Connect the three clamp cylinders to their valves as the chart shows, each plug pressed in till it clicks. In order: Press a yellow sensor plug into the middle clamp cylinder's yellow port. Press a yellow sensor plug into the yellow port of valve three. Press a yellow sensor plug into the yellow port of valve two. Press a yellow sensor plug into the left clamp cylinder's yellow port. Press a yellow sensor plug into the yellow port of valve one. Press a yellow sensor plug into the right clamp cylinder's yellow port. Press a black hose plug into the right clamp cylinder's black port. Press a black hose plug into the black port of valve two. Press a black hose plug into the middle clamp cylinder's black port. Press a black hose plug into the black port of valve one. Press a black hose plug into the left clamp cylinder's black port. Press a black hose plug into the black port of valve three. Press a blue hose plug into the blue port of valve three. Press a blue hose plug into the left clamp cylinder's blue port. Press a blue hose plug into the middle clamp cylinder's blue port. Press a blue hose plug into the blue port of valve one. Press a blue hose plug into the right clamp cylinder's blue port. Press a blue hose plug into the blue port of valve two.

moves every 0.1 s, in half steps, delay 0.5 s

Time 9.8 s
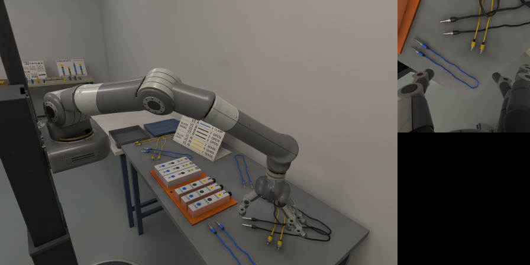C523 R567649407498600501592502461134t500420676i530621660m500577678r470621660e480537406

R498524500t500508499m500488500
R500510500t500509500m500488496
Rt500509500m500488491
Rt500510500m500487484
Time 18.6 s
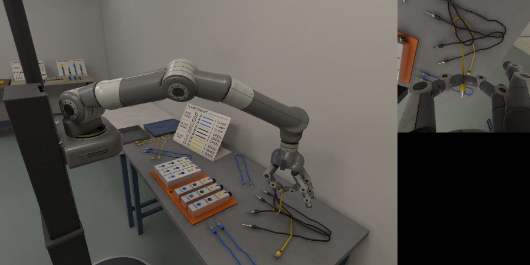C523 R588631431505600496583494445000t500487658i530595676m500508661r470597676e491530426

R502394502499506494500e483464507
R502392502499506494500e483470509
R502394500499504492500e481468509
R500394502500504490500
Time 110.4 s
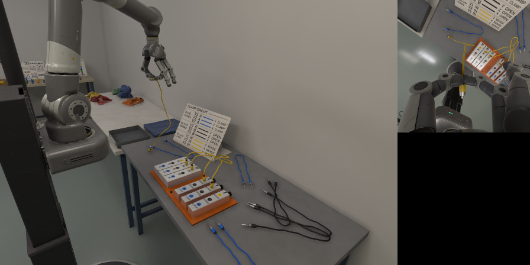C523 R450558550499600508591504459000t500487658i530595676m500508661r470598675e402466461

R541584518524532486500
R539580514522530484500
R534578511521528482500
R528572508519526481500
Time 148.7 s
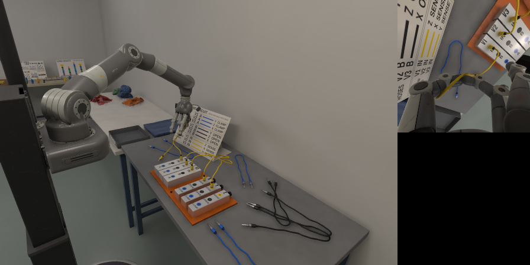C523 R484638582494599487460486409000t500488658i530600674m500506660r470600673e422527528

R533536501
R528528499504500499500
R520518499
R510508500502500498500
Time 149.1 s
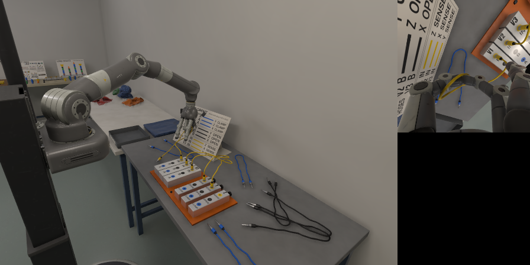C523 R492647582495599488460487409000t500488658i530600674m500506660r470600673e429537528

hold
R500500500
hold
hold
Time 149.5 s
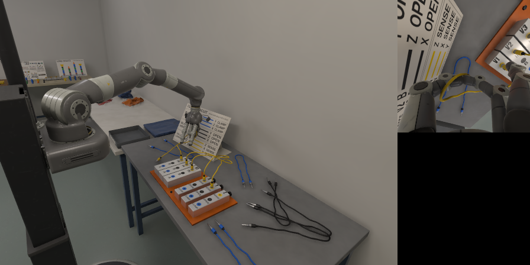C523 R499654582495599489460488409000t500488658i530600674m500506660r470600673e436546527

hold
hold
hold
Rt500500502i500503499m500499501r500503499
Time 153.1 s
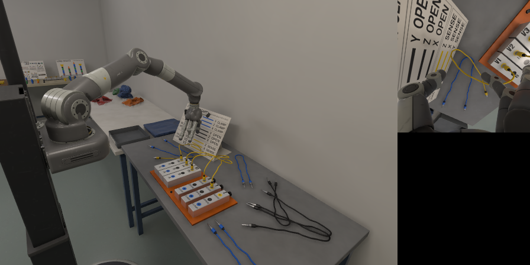C523 R500646582501600500460500409081t500447676i530625657m500551678r470625657e432531526

R437456496500490502500t500512487m500488488
R428468495498488502500t500509491m500489493
R433482497496486503500m500490497
R449488496498490500500t500503498m500494499
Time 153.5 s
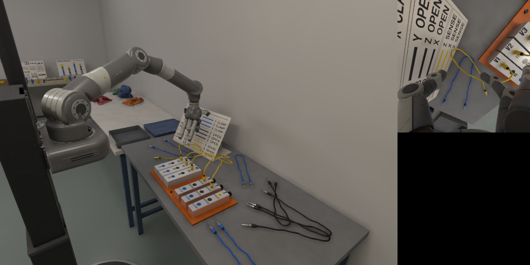C523 R499643582501600500460500408070t500452673i530625657m500545675r470625657e431530526

R465490498498494500500t500502500m500494500
R482494499t500503501m500496500
Rt500505502
Rt500503501m500499499r500499501
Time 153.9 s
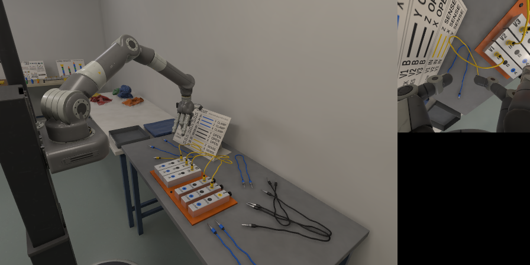C523 R486635581500600501468501405041t500466659i530625657m500530661r470625657e422518524

Rt500506499i500496504m500494497r500496504
Rt500500499i500501500m500499500r500499500 B499500500
Rt500503499i500497503m500494498r500498502 B491500500
Rt500502501i500501499m500503502r500502498 B478500500
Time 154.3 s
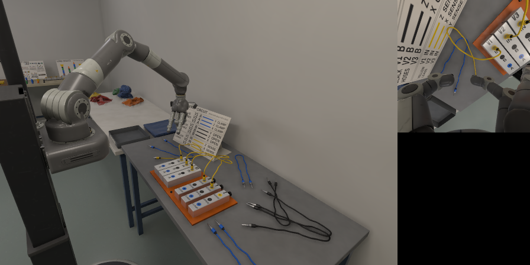C523 R479633581500600500472500404030t500470657i530625657m500523660r470625657e417513523

Rt500502500m500498499r500501500 B469500500
Rt500501501i500502498m500504502r500501499 B470500500
Ri500503497m500502501 B482500500
hold
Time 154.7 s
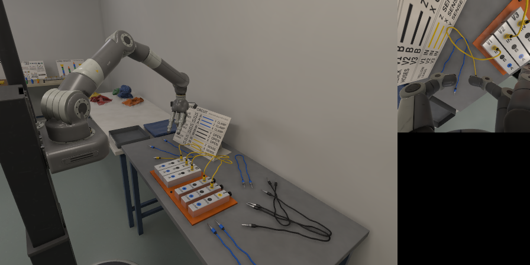C523 R479633581500600500472500404024t500473657i530624658m500520659r470622659e417513523

Rm500501500
hold
hold
hold
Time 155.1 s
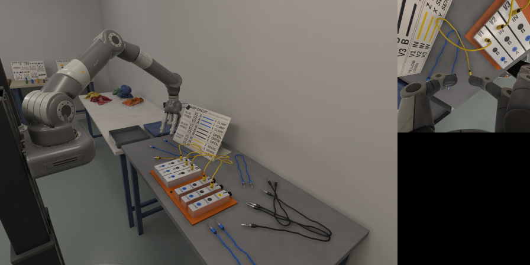C523 R468632573500600500472500404023t500475658i530622659m500521660r470624658e408513516

hold
hold
R500498498
hold
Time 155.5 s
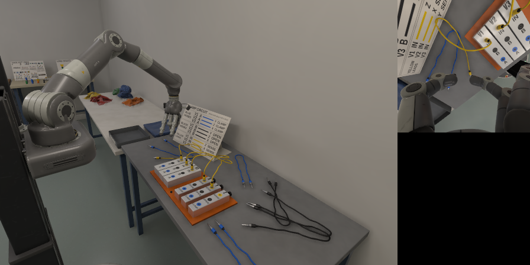C523 R469633573500600500472500404024t500475658i530622659m500522660r470625657e407513516

R500500500
R488502500
R467500499500498500500
R445500497500496502500
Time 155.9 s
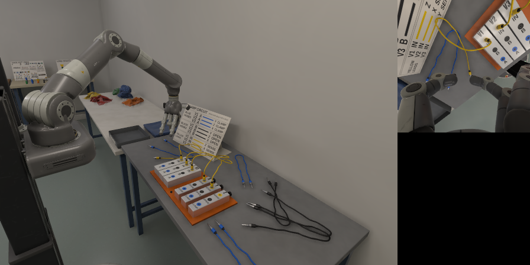C523 R469633573500600500472500404024t500475658i530622659m500522660r470625657e407513516

R426502496499496504500
R412520496499494504500
R404540497499494504500
R415566498498496502500
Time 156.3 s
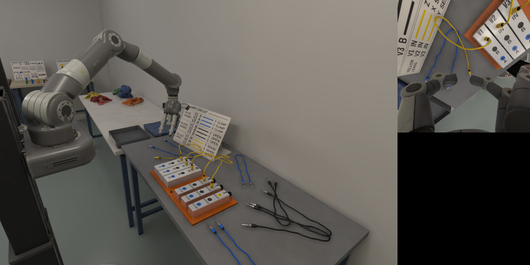C523 R467633573500600500472500404024t500475658i530622659m500522660r470625657e406513516

R435586498
R463594498500498498500
R486588498
R494574499502498498500
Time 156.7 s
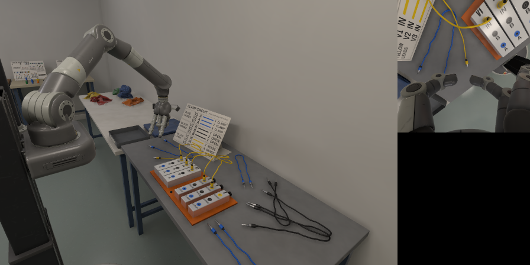C523 R447638573497600499477499403024t500475658i530622659m500522660r470625657e396508515

R500562498503498495500
R502548498504498497500
R502534498502498498500
R502518498
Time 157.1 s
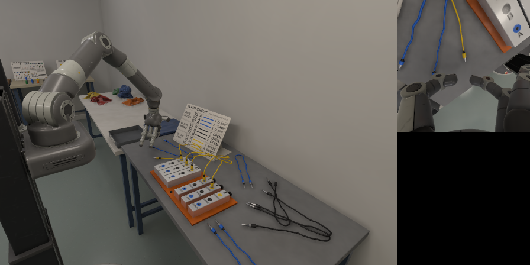C523 R438655572498600498478498403024t500475658i530622659m500522660r470625657e393515520

hold
hold
R502500500
hold
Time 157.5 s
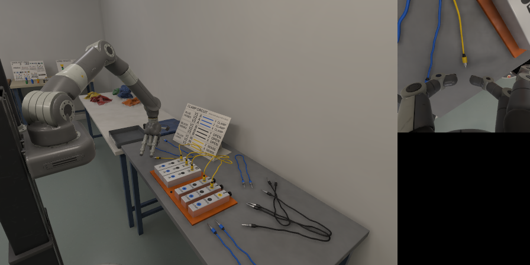C523 R438668572500600500479500402024t500475658i530622659m500522660r470625657e394525524

hold
hold
R512514496500498500500
R525528494498498500500
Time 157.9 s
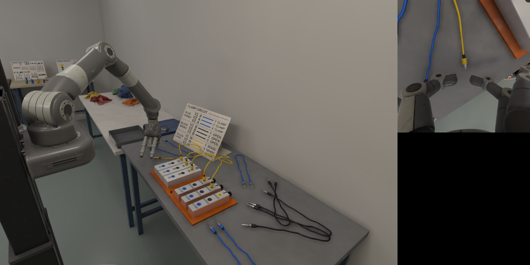C523 R438669572500600500479500402024t500475658i530622659m500522660r470625657e394525524

R534538495496498501500
R534542495
R525544494498498500500
R515544495
R508536499
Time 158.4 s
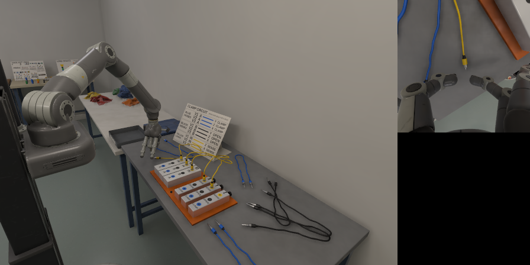C523 R439670572500600500480500402024t500475658i530622659m500522660r470625657e395526524

R502526500
hold
hold
R500500500
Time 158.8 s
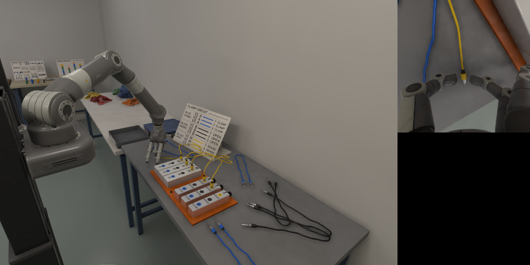C523 R445679570500600497482497402024t500475658i530622659m500522660r470625657e400535526

hold
hold
hold
hold
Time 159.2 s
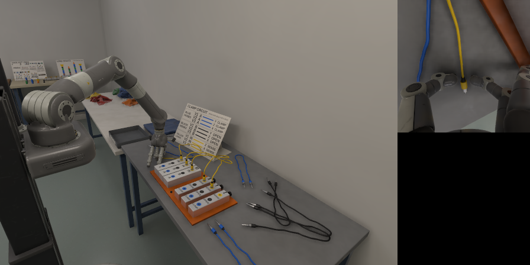C523 R446685570500600497482497402024t500475658i530622659m500522660r470625657e402540527

Rt500506500i500502498m500495500
hold
Rm500495500
Rt500504500m500495500
Rt500503500m500495500
Rt500503500m500495500
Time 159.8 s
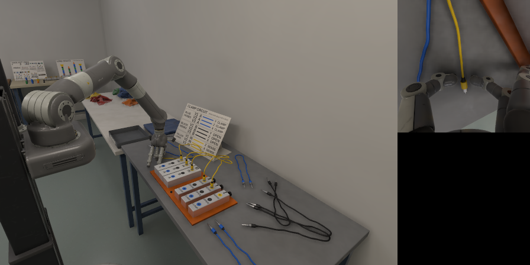C523 R446685570500600497482497402024t500475658i530622659m500522660r470625657e402540527

Rt500504499m500495500
Rt500504499m500495500
Rt500504499m500495500
Rt500504500m500496500
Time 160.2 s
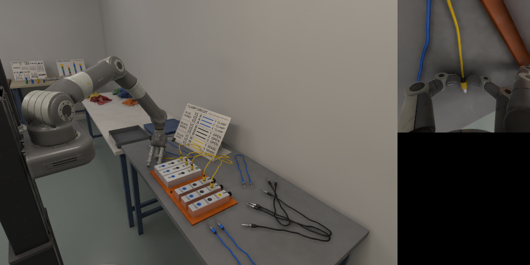C523 R446685570500600497482497402013t500480658i530622660m500517660r470625657e402540527

Rt500502499m500496498r500499501
Rt500507495i500499500m500486491r500496504
Rt500512491i500496503m500478484r500493506
Rt500514490i500492506m500476482r500491507
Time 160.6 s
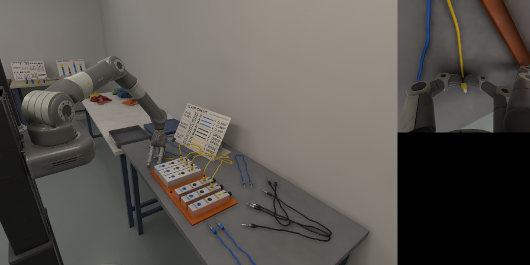C523 R446685570500600497482497402004t500484658i530622660m500511660r470625657e402540527

Rt500516490i500492507m500475482r500490508
Ri500492506r500493505
Ri500492506r500497502
Rr500498501
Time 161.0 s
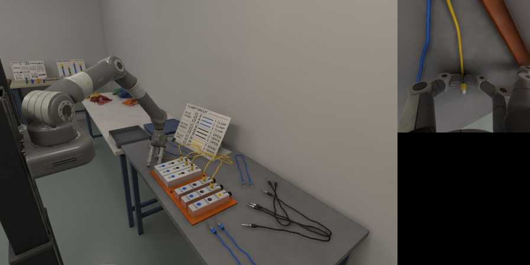C523 R446685570500600497482497402000t500486658i530621660m500509660r470624658e402540527

Rm500474482r500497502
Ri500491506r500496503
hold
hold
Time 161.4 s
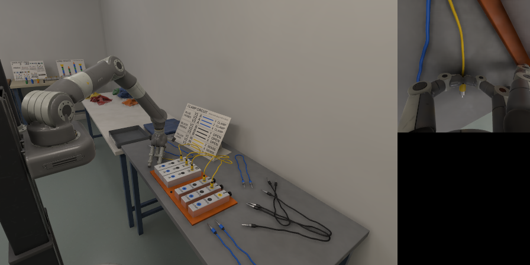C523 R446685570500600496481496402000t500487657i530617664m500508660r470611668e401540527

Rt500517490m500474481r500501499
hold
R502498502
R502486502t500517489m500473480r500498501
R500472502i500492505r500496502
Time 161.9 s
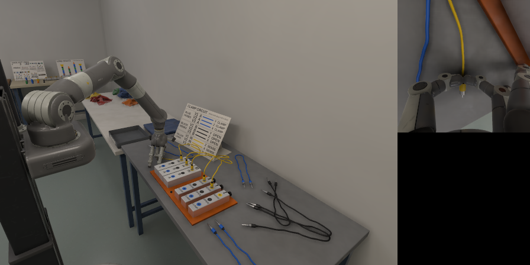C523 R446685570500600496481496402000t500487658i530616664m500508661r470606671e401541527

R500456500i500492505
R500446500502500502500i500492505r500496502
R500446498i500492504r500496502
R502454500
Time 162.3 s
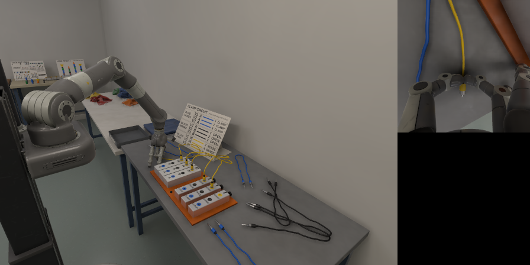C523 R446685570500600496481496402000t500487658i530614666m500508661r470607671e401540527

R500464500r500496502
R500478500i500496502
hold
R500498500
